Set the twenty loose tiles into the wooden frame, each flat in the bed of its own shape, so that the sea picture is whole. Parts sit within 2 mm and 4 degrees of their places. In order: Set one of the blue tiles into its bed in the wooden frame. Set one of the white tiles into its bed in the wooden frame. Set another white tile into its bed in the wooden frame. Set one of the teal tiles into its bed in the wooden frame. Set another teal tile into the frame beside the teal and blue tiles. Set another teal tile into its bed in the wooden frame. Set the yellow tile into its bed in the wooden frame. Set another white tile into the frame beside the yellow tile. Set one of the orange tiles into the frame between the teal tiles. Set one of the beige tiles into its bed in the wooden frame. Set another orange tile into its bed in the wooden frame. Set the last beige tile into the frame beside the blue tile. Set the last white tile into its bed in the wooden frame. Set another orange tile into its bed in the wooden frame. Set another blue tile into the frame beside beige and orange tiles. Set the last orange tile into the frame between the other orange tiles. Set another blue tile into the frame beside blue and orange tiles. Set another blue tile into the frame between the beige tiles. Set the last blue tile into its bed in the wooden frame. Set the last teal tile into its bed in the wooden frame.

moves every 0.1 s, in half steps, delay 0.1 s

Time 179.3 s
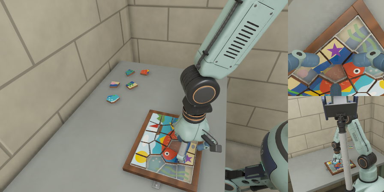C540 R527628333501600500400501503054t500465636i530517636m470517636e570490335

B503494500
R500500502 B506488499
B508481499
B511476500
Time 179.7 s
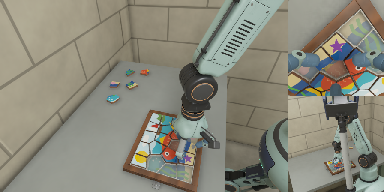C540 R526628338501600500400501504054t500465636i530517636m470517636e570490341

B513472500
B514469499
B515466499
B516465499
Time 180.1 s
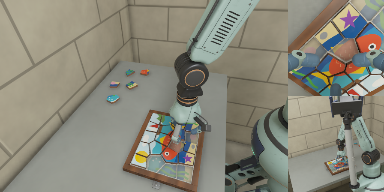C540 R525628353501600500400501504054t500465636i530517636m470517636e568490356

B516466499
B515468499
B513472499
B511476499
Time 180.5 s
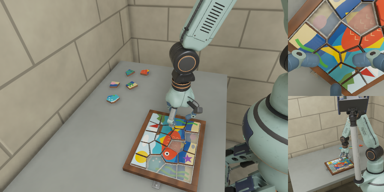C540 R523628369501600500400501504054t500465636i530517636m470517636e567490371

B510480500
B507486500
B504492500
hold
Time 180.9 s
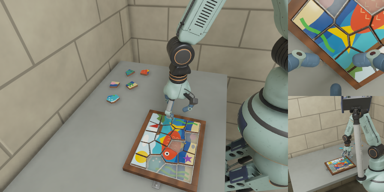C540 R523628377501600500400501504054t500465636i530517636m470517636e566490379

hold
hold
hold
hold
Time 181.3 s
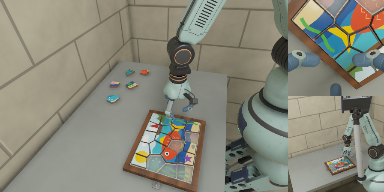C540 R523628376501600500400501504054t500465636i530517636m470517636e566490378

R494502517t500500499i499500499m501500499
R489504538
R477510573500502500500
R467512603
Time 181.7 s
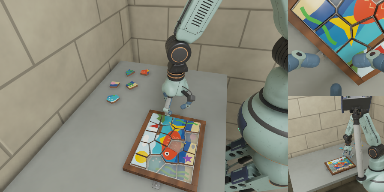C540 R520629385501600500400501505052t500466635i529517635m471517635e564492382

R464514617500502498500
R463514621
R463514621502502500500
R463514621502504500500
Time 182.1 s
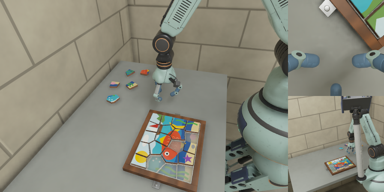C540 R512632411501600499400501506052t500466635i529517635m471517635e558498394

R462514618
R461516620502502499500
R463516621
R464514617502502500500
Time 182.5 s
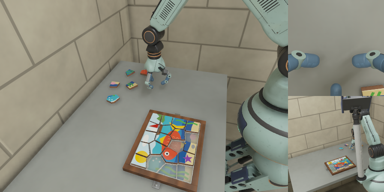C540 R504635436502600499400502508052t500465635i529517635m471517635e552508407

R462514618500504500500
R462514616
R464514617502502500500
R465514613
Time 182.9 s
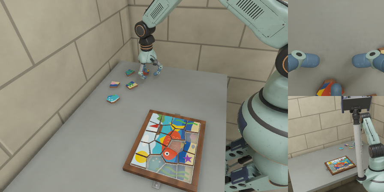C540 R496638462503600498401503510052t500465635i529517635m471517635e548522420

R474510584502502500500
R484506552
R493502523
hold
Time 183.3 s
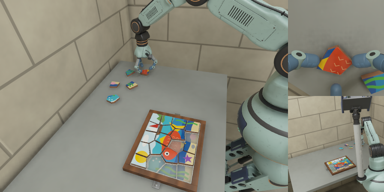C540 R492640475503600498401503511052t500465635i529517635m471517635e546533427

hold
R499500498
hold
hold
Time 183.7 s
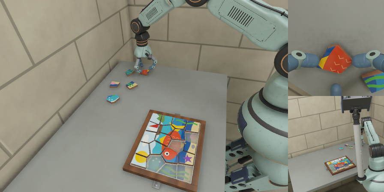C540 R492640475503600499401503511052t500465635i529517635m471517635e546532427

hold
hold
R498500500
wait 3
R500508498500504500500
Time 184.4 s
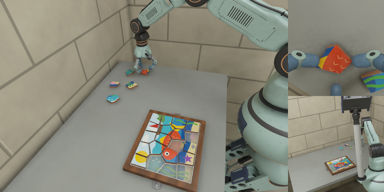C540 R491640475503600499401503511052t500465635i529517635m471517635e546532427

R500516498500506500500
R500520498500506500500
R500520500500504500500
R500516500
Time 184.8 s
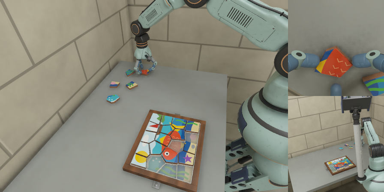C540 R491643475503600499401503515052t500465635i529517635m471517635e545534427

R500510500
hold
hold
R500500500t500504497i496498497m504497497
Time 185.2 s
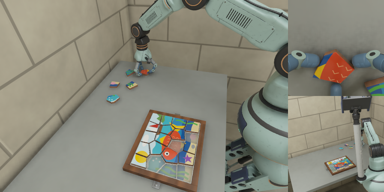C540 R491645475503600499401503515052t500466635i529517635m471517635e545535427

Rt500505497
Rm504498498
Ri496498499m505497499
Rt500501500i496497500m504498500
Rt500501500i496497500m504498500
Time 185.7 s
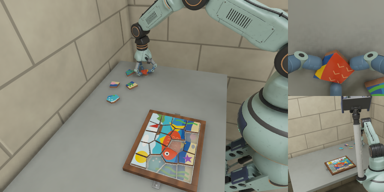C540 R491645475503600499401503515042t500470632i525515632m476514632e545535427

Rt500498501i499499499m501500499
Rt500501500i497498498m504498498
Ri496498497m505498497
Rt500502499i495497498m505497498
Rt500503498i494497497m506497497
Ri493497497m507497497
Rt500504498m507496496
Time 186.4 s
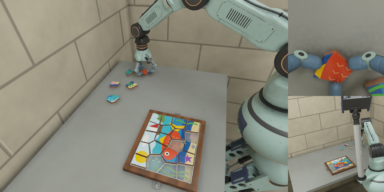C540 R491645475503600499401503515041t500470632i524513632m476513632e545535427

R500498500
R500488500
R500474498
R504462482500502500500
R507460461
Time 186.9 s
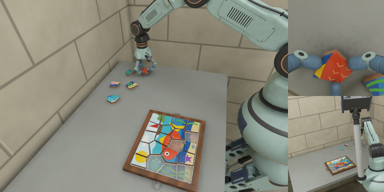C540 R492640473503600499401503516041t500469632i524513632m476513632e546531426

R516466426500504500500
R523478394500506500500
R527488379500508500500
R527496377500508500500
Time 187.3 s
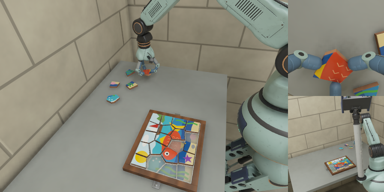C540 R496635453502600500402502520041t500469632i524513632m476513632e549516415

R527498379498506500500
R527500377498506500500
R527500379498508500500
R526500381498508500500
